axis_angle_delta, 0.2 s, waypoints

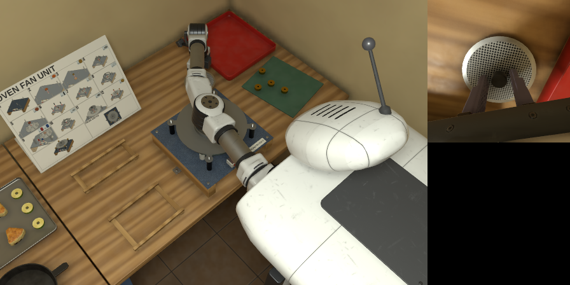R 894 -250 31, 0 0 -100, 44 -90 0, 35. Base. Camera -26 486 1311, 42 -37 -83, -66 -75 0

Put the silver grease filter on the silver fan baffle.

position: 0.0 0.0 -0.5; rotation: -0.79 -0.61 -0.01 0.1
base: 0.0 0.0 0.0
